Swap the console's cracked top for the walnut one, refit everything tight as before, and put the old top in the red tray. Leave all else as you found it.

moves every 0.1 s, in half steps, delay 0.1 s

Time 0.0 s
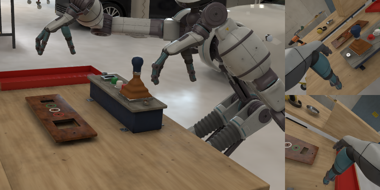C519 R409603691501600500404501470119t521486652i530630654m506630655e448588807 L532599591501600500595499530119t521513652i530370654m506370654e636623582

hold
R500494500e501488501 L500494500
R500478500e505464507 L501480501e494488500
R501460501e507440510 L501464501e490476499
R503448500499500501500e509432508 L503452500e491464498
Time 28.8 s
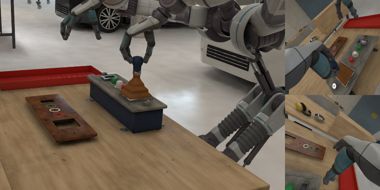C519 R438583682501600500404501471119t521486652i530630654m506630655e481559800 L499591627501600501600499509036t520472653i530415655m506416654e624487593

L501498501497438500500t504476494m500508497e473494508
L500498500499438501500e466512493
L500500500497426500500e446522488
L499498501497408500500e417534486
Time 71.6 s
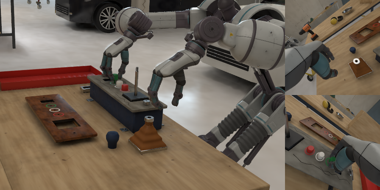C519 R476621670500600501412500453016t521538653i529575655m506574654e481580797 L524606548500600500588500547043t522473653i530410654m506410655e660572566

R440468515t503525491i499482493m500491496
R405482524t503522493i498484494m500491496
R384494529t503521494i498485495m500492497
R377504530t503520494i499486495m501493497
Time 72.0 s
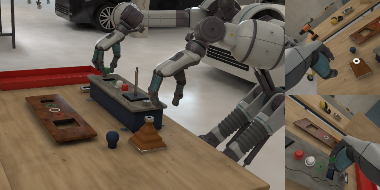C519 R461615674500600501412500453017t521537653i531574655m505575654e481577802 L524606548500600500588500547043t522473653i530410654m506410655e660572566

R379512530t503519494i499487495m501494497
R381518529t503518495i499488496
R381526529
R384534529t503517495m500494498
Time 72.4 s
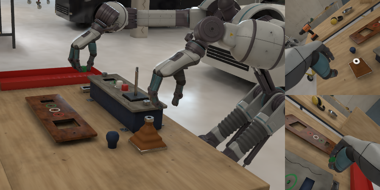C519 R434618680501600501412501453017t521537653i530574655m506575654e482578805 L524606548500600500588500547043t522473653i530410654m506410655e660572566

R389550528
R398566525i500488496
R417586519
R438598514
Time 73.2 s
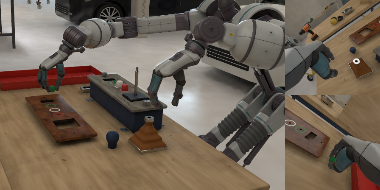C519 R404647688500600501412501453017t521537653i530575655m505574654e483591801 L524606548500600500588500547043t522473653i530410654m506410655e660572566

R501516499
hold
hold
R500500500t502512497i499491497m501496498
Rt501504499i500497499m500499499
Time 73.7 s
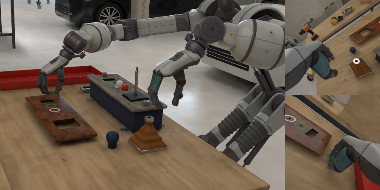C519 R404650688500600500412500453017t521537653i530575655m505574654e483592801 L524606548500600500588500547043t522473653i530410654m506410655e660572566

R500498500t500499500i500501500m500501500
hold
Ri500501500m500501500
R500496500t500499500i500501500m500501500
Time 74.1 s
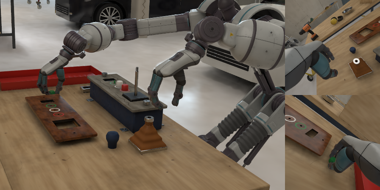C519 R404650688500600500412500453021t521534653i530576655m505576654e483592801 L524606548500600500588500547043t522473653i530410654m506410655e660572566

R500474500t500497500i500503500m500503500
R503446500t500493500i500509500m500509500
R515418495t500491500i500511500m500511500
R533404487i500509499m500509500
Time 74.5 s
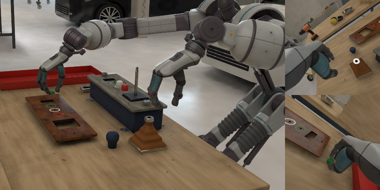C519 R405642688499600500412500453033t521530653i530583655m505582654e483587802 L524606548500600500588500547043t522473653i530410654m506410655e660572566

R557404476t500498500
R578420471t500501500i500502500m501502500
R592438465
R600450462
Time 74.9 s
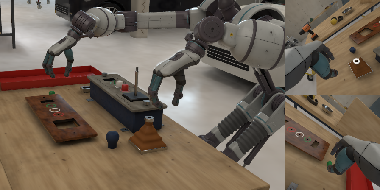C519 R419623683499600500412499453043t521526653i530590654m506589654e482579803 L524606548500600500588500547043t522473653i530410654m506410655e660571566

R606464459
R609474459
R613482457
R613486457
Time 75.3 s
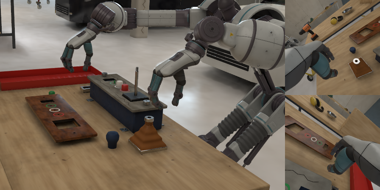C519 R442615674499600500412499453042t521527653i530590655m506589654e481576800 L524606548500600500588500547043t522473653i530410654m506410655e660571566

R611492456
R613496454
R613502457
R607510460
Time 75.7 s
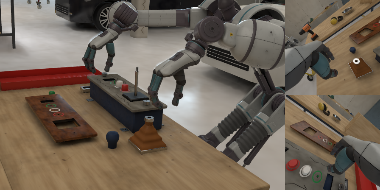C519 R466613665499600500412499453042t521527653i530590655m506589654e480576790 L524606548500600500588500547043t522473653i530410654m506410655e660571566

R582532470
R552552480
R524554489499500499500
R506542497
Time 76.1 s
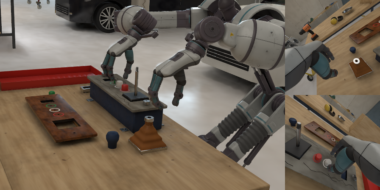C519 R481620659499600501412500453042t521527653i530590655m506589654e480579784 L524606548500600500588500547043t522473653i530410654m506410655e660571566

R500522500
hold
hold
hold
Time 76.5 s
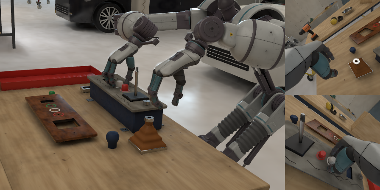C519 R482625659500600500412500453042t521527653i530590655m506589654e480582784 L524606548500600500588500547043t522473653i530410654m506410655e660572566

hold
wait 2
Rt500503500i500496500m500497500
Rt500505500i500495500m500495500
Ri500495500
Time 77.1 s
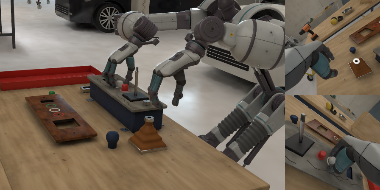C519 R482625659500600500412500453037t521529653i530586655m506587654e480582784 L524606548500600500588500547043t522473653i530410654m506410655e660572566

Rt500504500i500495500m500495500
Rt500504500i500495500m500495500
Rt500504500i500494500m500495500
Rt500504500i500494500m500495500
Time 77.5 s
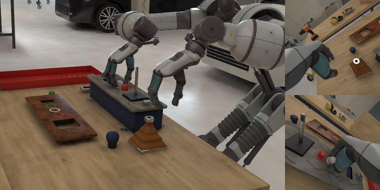C519 R482625659500600500412500453026t521533653i530580655m506580654e480582784 L524606548500600500588500547043t522473653i530410654m506410655e660572566

Rt500504500i500494500m500495500
Rt500504500i500499500m500495500
Rt500499500m500495500
Rt501508498i499493498m500498499
Rt502523493i499483494m500494497
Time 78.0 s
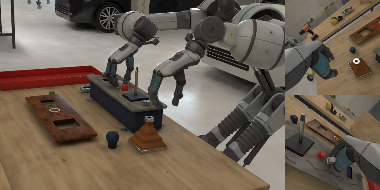C519 R482625659500600500412500453020t521535653i530577655m506575655e480582784 L524606548500600500588500547043t522473653i530410654m506410655e660572566

Rt503530490i499479493m500492496
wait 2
Rt503530490i499479492m501491496
R500492503t503533487i499477490m501490495
R500478503t504537485i499474489m501488495
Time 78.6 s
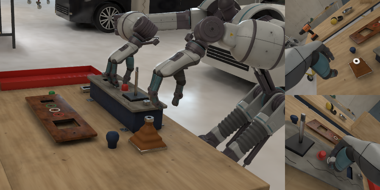C519 R482625659500600500412500453017t522538653i529575655m506575654e480582784 L524606548500600500588500547043t522473653i530410654m506410655e660572566

R500470500t504538484i500473488m501487494
R501478501
Rt504535486i498476490m500488495
Rt507529489i492480492m500489495
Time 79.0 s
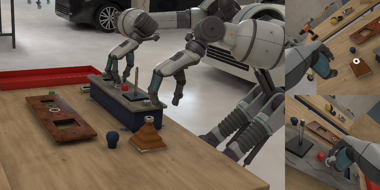C519 R482621659499600500412499453011t518541652i538571654m506575654e480580784 L524606548500600500588500547043t522473653i530410654m506410655e660571566

Rt509529489i492479491
Ri495477490
R499496501t510528490i496478491m501490496
R493482507t509523493i497481493m501492497
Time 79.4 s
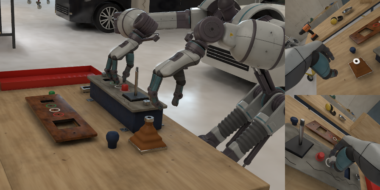C519 R482621659500600500412500453013t518541652i533575655m505574654e480580784 L524606548500600500588500547043t522473653i530410654m506410655e660572566

R484468518t509519494i497483494m502494497
R461470543t508517495i496484494
R436480566t507515496i496485495m501496498
R421492582t505512497i497486495m501497498
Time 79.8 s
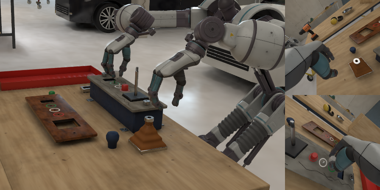C519 R474615667499600500412499453016t522539653i530577655m505573653e480577794 L524607548500600500588500547043t522473653i530410654m506410655e660572566

R417500587t503511497i499488496m501498499
R417508587
R417510587t502513496i499487495
R418514585t502515496i499486495
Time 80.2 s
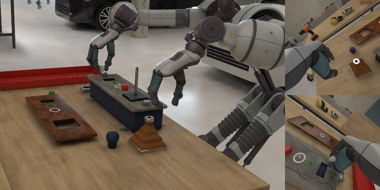C519 R458616684500600500412500453016t523538653i531577655m506573653e483577809 L524606548500600500588500547043t522473653i530410654m506410655e660572566

R418520585i499485495
R420530584
R420538581
R425550575
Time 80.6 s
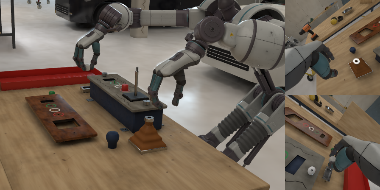C519 R438623705500600500412500453016t522538653i531576655m506574653e489580829 L524606548500600500588500547043t522473653i530410654m506410655e660572566

R433566569
R447584557
R461592543
R477582522
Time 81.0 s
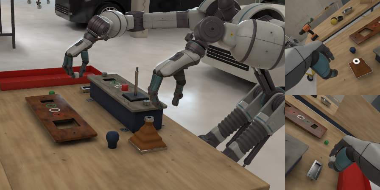C519 R426640717500600500412500453016t522538653i531576655m506574653e494587837 L524606548500600500588500547043t522473653i530410654m506410655e660572566

R490564507
R499544501
R501526501
R501512501
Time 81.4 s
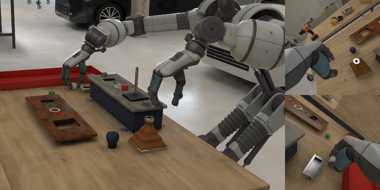C519 R425650718500600500412500453016t522538653i531575655m506574653e495591837 L524606548500600500588500547043t522473653i530410654m506410655e660572566

R500504500
hold
hold
R500502500501500499500t501507498i499493498m500498499
R500500500t500501500i500499500m500499500
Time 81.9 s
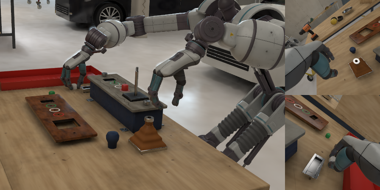C519 R425650718500600500412500453016t523538653i531575655m506574653e495591837 L524606548500600500588500547043t522473653i530410654m506410655e660572566

Rt500499500i500501500m500501500
R500500500
Rt500500499i500501500m500502500
R500496500t500499500i500502500m500502500
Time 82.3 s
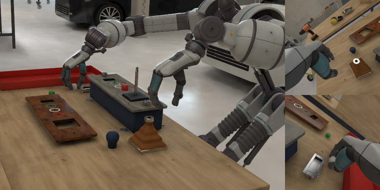C519 R425650719500600500412500453019t522536653i531577655m506575654e495591837 L524606548500600500588500547043t522473653i530410654m506410655e660572566

R500474500t500496500i500506500m500506500
R503446497t500491500i499512499m500512500
R512420487t500491500i499511499m500512500e490460496
R526406472i499506500m500507501
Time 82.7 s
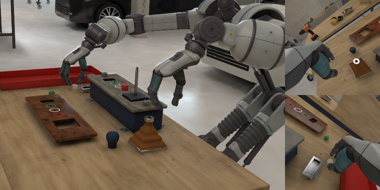C519 R425643718500600500412500453035t522530653i531586654m506585654e495589837 L524606548500600500588500547043t522473653i530410654m506410655e660572566

R541408453t499499501
R556424437t499500500
R565440424
R570452418
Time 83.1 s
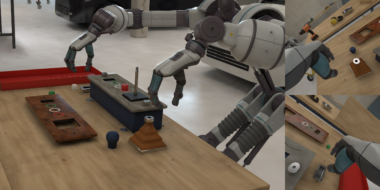C519 R437623705500600500412500453042t521527653i530589655m506589655e489580829 L524606548500600500588500547043t522473653i530410654m506410655e660571566

R574464416
R576470415
R577478413
R579484412
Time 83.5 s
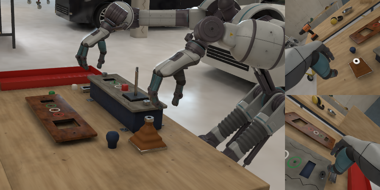C519 R454616686500600500412500453042t521527653i530589655m506589655e484578813 L524606548500600500588500547043t522473653i530410654m506410655e660571566

R577490411
R577492411
R579494412
R579496412
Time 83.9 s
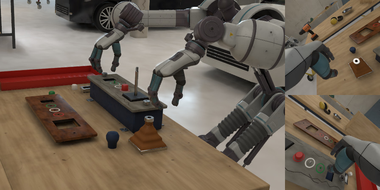C519 R469614669500600500412500453042t521527653i530589655m506589655e481577798 L524606548500600500588500547043t522473653i530410654m506410655e660571566

R579502412
R574510416
R557532435
R535550459
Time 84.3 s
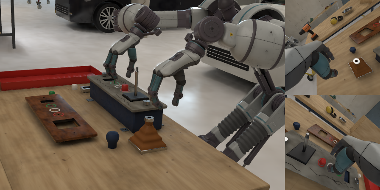C519 R485615651500600500412500453042t521527653i530589655m506589655e480576777 L524606548500600500588500547043t522473653i530410654m506410655e660571566

R515552484
R504540496
R499520501
hold
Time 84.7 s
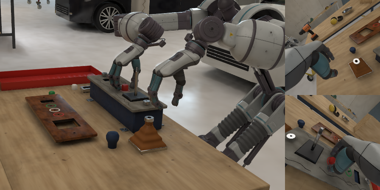C519 R488625647500600500412500453042t521527653i530589655m506589655e481582771 L524606548500600500588500547043t522473653i530410654m506410655e660572566

R500500500
hold
hold
hold
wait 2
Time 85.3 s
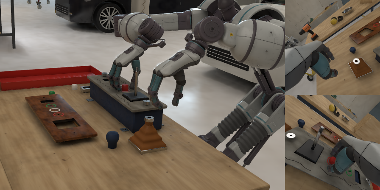C519 R488625647500600500412500453042t521527653i530589655m506589655e481582771 L524606548500600500588500547043t522473653i530410654m506410655e660572566

Rt500503500i500496500m500496500
Rt500504500i500495500m500495500
Rt500504500i500495500m500495500
Rt500504500i500495500m500495500
Rt500503500i500495500m500495500
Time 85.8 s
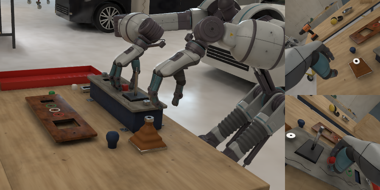C519 R488625647500600500412500453033t521531653i530584655m506584655e481582771 L524606548500600500588500547043t522473653i530410654m506410655e660572566

Rt500503500i500495500m500495500
Rt500504500i500494500m500495500
Rt500504500i500494500m500495500
Rt500504500i500494500m500495500
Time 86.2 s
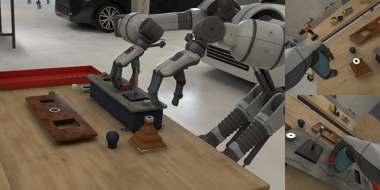C519 R488625647500600500412500453022t521534653i530578655m506577655e481582771 L524606548500600500588500547043t522473653i530410654m506410655e660572566

Rt500499500i500500499m500498500
R501502501t501514496i499490496m500496497
Rt503529490i499480492m501491495
Rt504539484i499473489m501487494
Rt504537485
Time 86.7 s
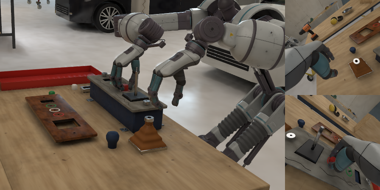C519 R488625647500600500412500453016t522538652i529575654m506575654e481582771 L524606548500600500588500547043t522473653i530410654m506410655e660572566

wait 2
R499490501
R499476501
R499470501
R501480501
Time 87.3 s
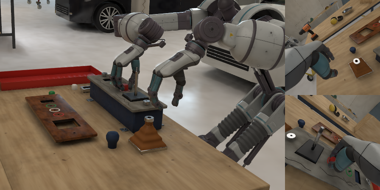C519 R488623647500600500412500453016t522538652i529575654m506575654e481580771 L524607548500600500588500547043t522473653i530410654m506410655e660572566

hold
hold
hold
hold
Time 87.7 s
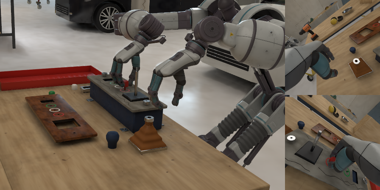C519 R488621647500600500412500453016t522538652i529575654m506575654e481580771 L524606548500600500588500547043t522473653i530410654m506410655e660572566

R493480507t503534487i501476490m501488495
R481466515t502528490i501480492m501490496
R453468536t501524492i499483494m500491497
R427482555t502521493i498486495m500492496
